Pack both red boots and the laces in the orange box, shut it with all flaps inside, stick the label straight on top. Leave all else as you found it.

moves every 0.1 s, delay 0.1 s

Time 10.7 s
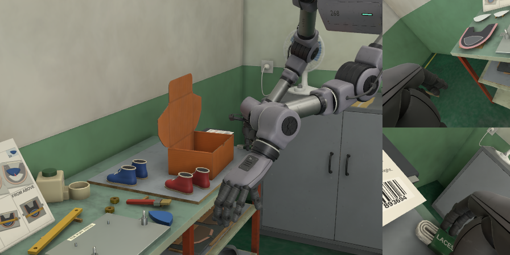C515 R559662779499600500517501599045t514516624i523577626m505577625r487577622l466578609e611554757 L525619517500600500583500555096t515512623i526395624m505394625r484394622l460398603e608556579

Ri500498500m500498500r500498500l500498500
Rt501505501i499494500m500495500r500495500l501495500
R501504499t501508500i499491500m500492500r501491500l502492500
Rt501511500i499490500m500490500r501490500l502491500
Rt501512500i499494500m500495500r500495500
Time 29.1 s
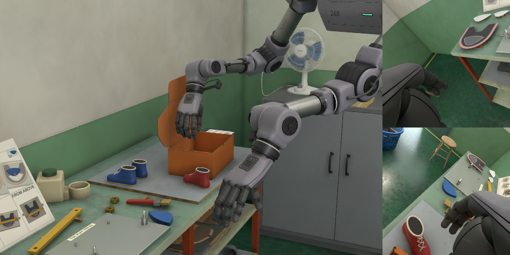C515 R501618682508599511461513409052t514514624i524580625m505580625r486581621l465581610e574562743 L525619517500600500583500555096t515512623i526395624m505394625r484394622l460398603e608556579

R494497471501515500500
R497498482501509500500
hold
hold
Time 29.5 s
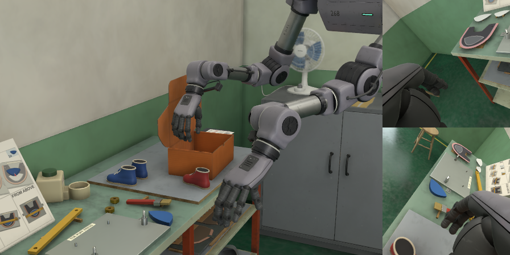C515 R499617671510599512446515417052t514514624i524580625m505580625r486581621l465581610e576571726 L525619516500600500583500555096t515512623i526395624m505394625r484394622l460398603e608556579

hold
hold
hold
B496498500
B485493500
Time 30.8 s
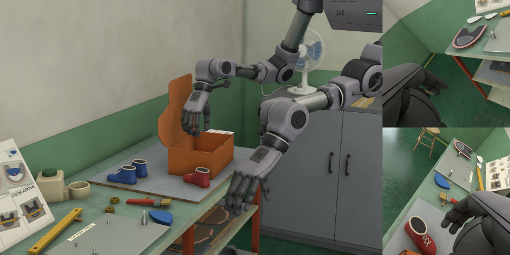C515 R507617685509599512446515417052t514514624i524580625m505580625r486581621l465581610e584571739 L532618529500600500583500555096t515512623i526395624m505394625r484394622l460398603e615556592

hold
hold
R497508491500504500500t501497501i500502501m500502500r500502500l500502500
R494518482500508499500t501495501i500504501m500504500r500504500l499504500
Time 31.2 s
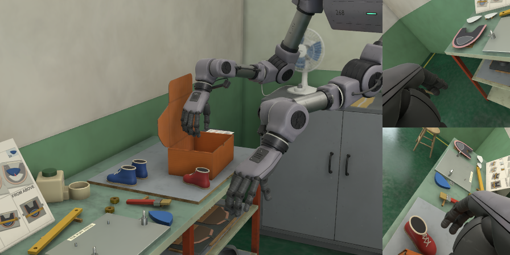C515 R507617685510599512446515417052t514514624i524580625m505580625r486581621l465581610e584571739 L532619530500600500583500555096t515512623i526395624m505394625r484394622l460398603e615556592

R492525473500510499500i500503500
R491528470500511499500t500498500
R493532472501511499500
R495535475502509500500
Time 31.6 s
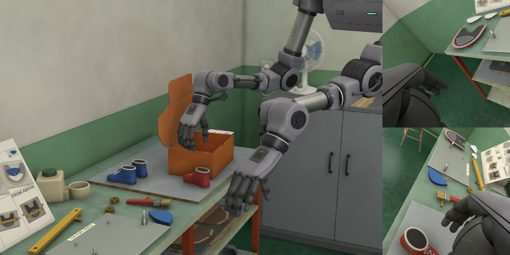C515 R503628674513599510434516427060t515509625i524584625m505584625r486585621l464585610e585576723 L533619530500600500583500555096t515512623i526395624m505394625r484394622l460398603e615556592

R498533488
R501529498
R502517503500501500500
R501507501
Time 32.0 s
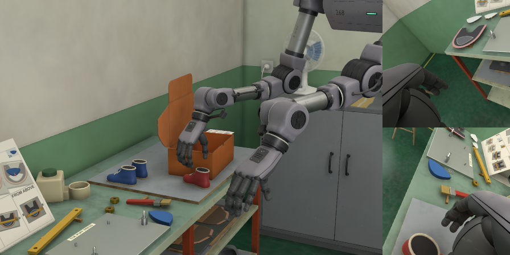C515 R503641670514598511430518431060t515509625i524584625m505584625r486585621l464585610e585577712 L533619530500600500583500555096t515512623i526395624m505394625r484394622l460398603e615556592

hold
hold
R501512502
R503525504500501501500
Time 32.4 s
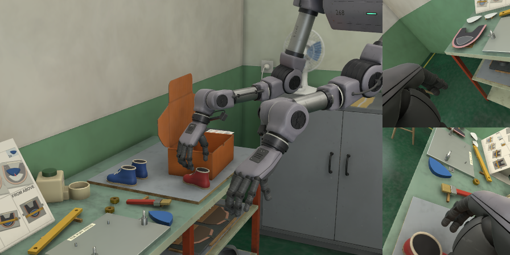C515 R503642670514598510429517431060t515509625i524584625m505584625r486585621l464585610e585577712 L533619530500600500583500555096t515512623i526395624m505394625r484394622l460398603e615556592

R504528504
R504525503
R502519501
R502516501
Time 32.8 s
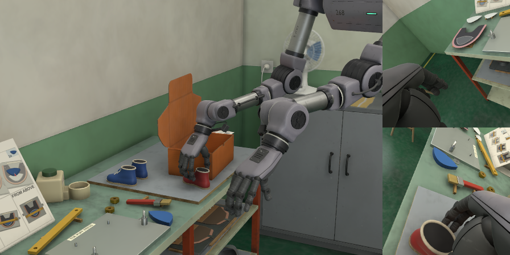C515 R504654671514598510429517432060t515509625i524584625m505584625r486585621l464585610e585577711 L533619530500600500583500555096t515512623i526395624m505394625r484394622l460398603e615556592

R501509501500500500500
hold
hold
hold
Rt500501500i500498500m500498500r500498500
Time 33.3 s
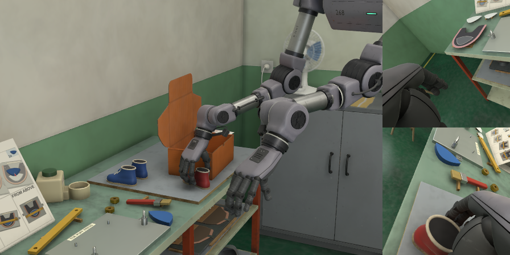C515 R505657671514599510429517432060t515509625i524584625m505584625r486585621l464585610e585577710 L533619530500600500583500555096t515512623i526395624m505394625r484394622l460398603e615556592

Rt500505500i500495500m500495500r500495500l501496500
Rt500508500i499492500m500491500r501491500l501493500
Rt500511500i499490500m500490500r501490500l502491500
Rt500511500i499489500m500489500r501489500l502491499
Rt500510500i499489500m500489500r501489500l502491500
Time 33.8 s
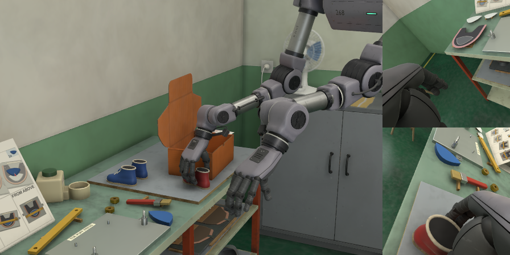C515 R505657671514598510429517432044t515516625i523576625m505576625r487576621l465578610e585577710 L533619530500600500583500555096t515512623i526395624m505394625r484394622l460398603e615556592

Rt500509500i500495500m500500499r500495500l502491500
Rt500501499i500499500m500498499r500501500l501496500
Rt500508498i500498499m500498499r500499500l501495500
Rt501513496i499493498m500495499
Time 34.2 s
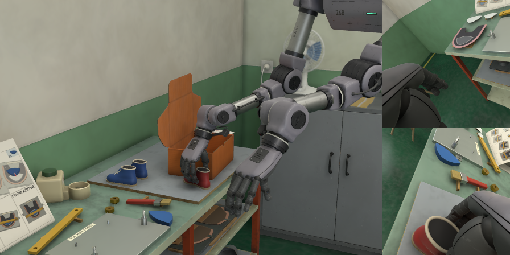C515 R505657671514599510429517432033t515521625i522568626m505571625r487569622l468568610e585577710 L533619530500600500583500555096t515512623i526395624m505394625r484394622l460398603e615556592

R500498500t501518496i499491498m500494499
R499486499t501516496r500497499
R497471498t501515496i499490497m500494498r500496499l500499500
R497457498502495500500i499489497m500493498l500498500
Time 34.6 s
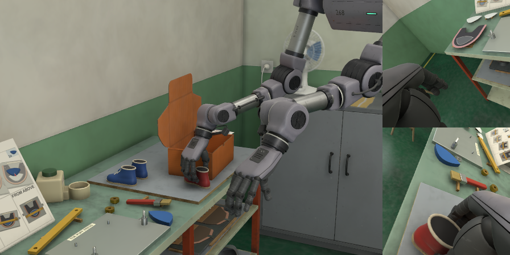C515 R505654671514599510429517432028t515526624i522568625m505569626r487569622l468564610e585577710 L533619530500600500583500555096t515512623i526395624m505394625r484394622l460398603e615556592

R498450498503490501500t501514497
R502449505505486501500r500497499
R506455515506483500500
R510466529506481498500
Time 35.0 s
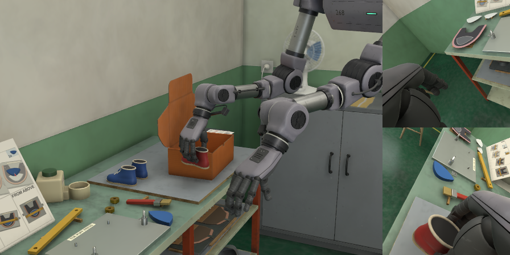C515 R504635671511598516437519425026t515526624i522566625m505567625r487568622l469563610e586577714 L533619530500600500583500555096t515512623i526395624m505394625r484394622l460398603e615556592

R513476541506481497500
R516486551505482496500
R516494555503482496500
R514498556500482496500
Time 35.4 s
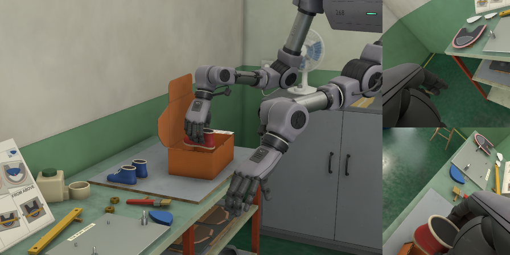C515 R509624687508596526459527413025t515526624i522566625m505567625r487567621l469562610e585574732 L533619530500600500583500555096t515512623i526395624m505394625r484394622l460398603e615556592

R513500557498482497500t501515496m500494498l500499500
R511502554497483498500
R510503551496484498500
R507504547495485499500
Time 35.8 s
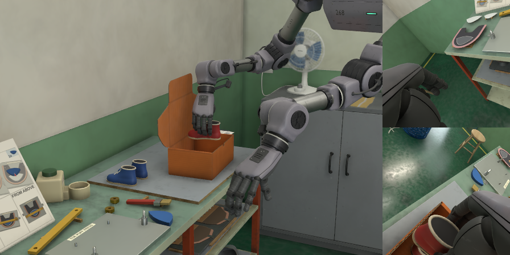C515 R515624710504596527485527405025t515527624i522566625m505567625r487567621l469562610e582558761 L533619530500600500583500555096t515512623i526395624m505394625r484394622l460398603e615556592

R506504546495486500500
R506504543495488500500
R505503537495490500500
R503502523497494500500
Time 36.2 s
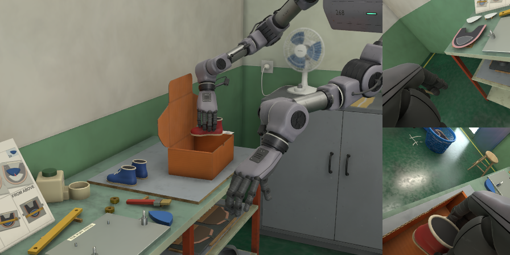C515 R518625729500598520505520402025t515527624i522566625m505567625r487567621l469562610e577538778 L533619530500600500583500555096t515512623i526395624m505394625r484394622l460398603e615556592

hold
hold
hold
R499516501
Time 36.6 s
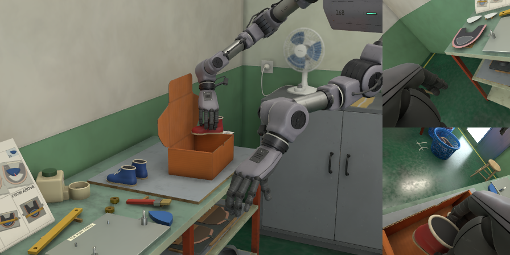C515 R518626735499598517510518402025t515527624i522566625m505567625r487567621l469562610e575532781 L533619530500600500583500555096t515512623i526395624m505394625r484394622l460398603e615556592

R500533500
R502541498
R500540499
R499539500
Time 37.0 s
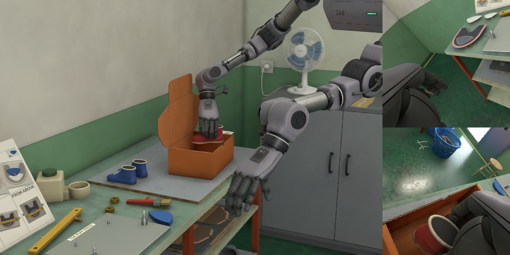C515 R518637735499598517510517402025t515527624i522566625m505567625r487567621l469562610e580546773 L533619529500600500583500555096t515512623i526395624m505394625r484394622l460398603e615556592

R501538499
R501531499
R500522500
R500511500
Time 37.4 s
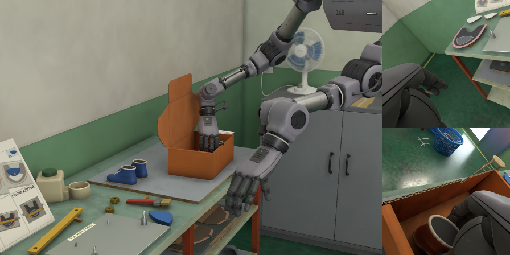C515 R518653735499598517510517402025t515527624i522566625m505567625r487567621l469562610e581559760 L533619530500600500583500555096t515512623i526395624m505394625r484394622l460398603e615556592

R500504500
hold
hold
Rt501511498i500493499m500496499r500499500 Lt500499501i500501501m500502500r500502500l500501501
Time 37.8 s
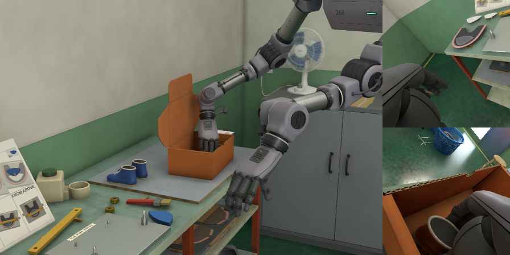C515 R518656735499598517510517402025t515526624i522566625m505566625r487567621l469562610e580560758 L532619530500600500583500555096t515512623i526395624m505394625r484394622l460398603e615556592

R500501500500500500500t500504500i500498500m500499500 Lt500495501i500505501m500505500r500505500l501504502
Rt500500499i500501500m500501500r500501500 Lt500492501i499508501m500508500r501508500l501506503
Rt500500499l500501500 Lt500490501i499509500m500510500r501510500l502507503
Ri500501500m500501500r500502500l500502500 Lt500490500i500505499m500511500r501510500l501506503
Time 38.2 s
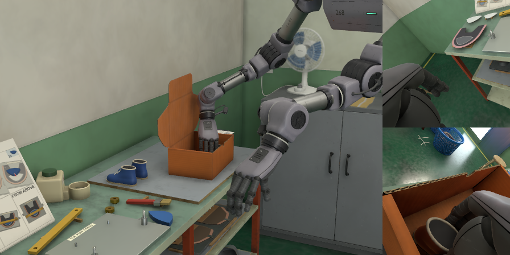C515 R518656735498598517510517402027t515524624i522566625m505567625r487567621l469562610e580560758 L532619530500600500583500555091t515507624i525402627m505399625r484399622l461402605e615556592

Rt500501500i500501500m500502500r500502500 Lt500489500i500503498m500511500r501511500l501506502
Rt500499500i500503500m500504500r500503500l499504500 Lt500489500i500504499m500511500r501511500l501507502
Rt500495500i501508500m500509500r499507500l498508500 Lt500489500i499507500m500511500r501511500l502508502
Rt500490500i501513500m500512500r499510500l497512500 Lt500489500i499510500m500511500r501511500l502509501
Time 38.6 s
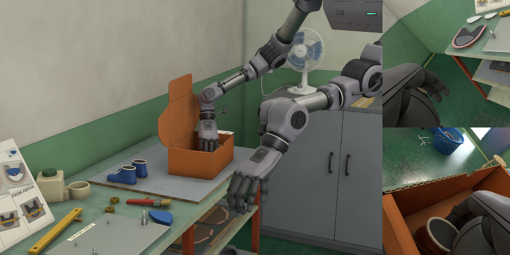C515 R518656735498598517510517402031t515522624i522568625m505569625r487569621l468564610e580560758 L533619530500600500583500555068t515494624i525409626m505413625r486413622l463410608e615556592

Rt500490500i501510500r499509500l497514500 Lt500489500i499511500m500511500r501511500l502510500
Rt500495500m500504500 Lt500490500i499510500m500511500r501511500l502510500
Ri500501500 Lt500491500i499510500m500511500r501511500l502510500
Lt500491500i499510500m500511500r501510500l502510500
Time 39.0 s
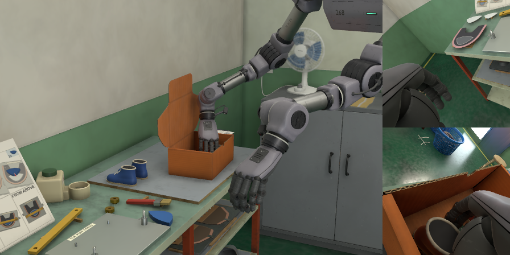C515 R518656735498598517510517402053t515513624i524580625m505581625r486580621l465579610e580560758 L533619530500600500583500555041t515481625i523422626m505427625r487427622l466423609e615556592

Lt500490500i499511500m500511500r501510500l502510500
Lt500490500i499511500m500505500r500506500l502510500
Lt500491500i499511500m500505500r501506500l501505500
Lt500496500m500504500l501505500
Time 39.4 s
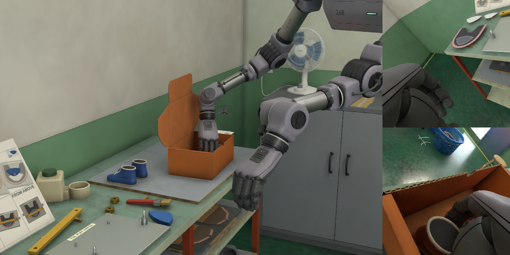C515 R518656735498598517510517402052t515513624i524580625m505580625r486580621l465580610e580560758 L533619530500600500583500555017t515469625i522435626m505439626r488439622l468435610e615556592

Lt500499499i500503499m500501499l501504500
R500498500 L501501501501500500500t500494498i500504498m500503499
R500486501 L505504507507503501500t500498500i500501500m500501500
R500472501 L510508513514506502500
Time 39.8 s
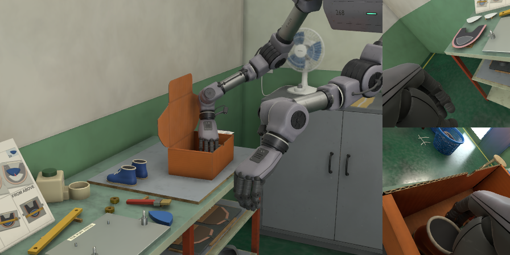C515 R518656735498598517510517402052t515513624i524580625m505580625r486580621l465580610e580560758 L533619530500600500583500555008t515465624i521442625m505442625r488442622l469440610e615556592

R500459502500500501500 L512509517518507503500
R500452501 L513508517518508503500t500501500
R502447500499499499500 L513507518518509504500
R506449497498498497500 L514506518518508505500
